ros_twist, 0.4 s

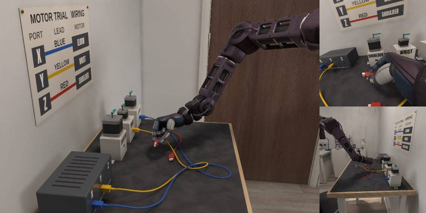R 384 -516 70, 69 40 -60, 57 -82 10, 0, tips 12 29 104, 14 47 105, 6 37 54, -8 34 48, -17 33 45. Base. Camera 845 221 497, -51 -79 -34, -84 54 1

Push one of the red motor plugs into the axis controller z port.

twist: {linear: {x: 0.043, y: 0.036, z: 0.031}, angular: {x: 0.63, y: 0.07, z: -0.31}}
gripper: {position: 0.000}
thumb: {thumb_x: 0.000, thumb_y: 0.000, thumb_z: 0.000}
index: {index_x: 0.000, index_y: 0.000, index_z: 0.000}
middle: {middle_x: 0.000, middle_y: 0.000, middle_z: 0.000}
ring: {ring_x: 0.000, ring_y: 0.000, ring_z: 0.000}
little: {little_x: 0.000, little_y: 0.000, little_z: 0.000}
cmd_vel: {linear: {x: 0.000, y: 0.000}, angular: {z: 0.000}}
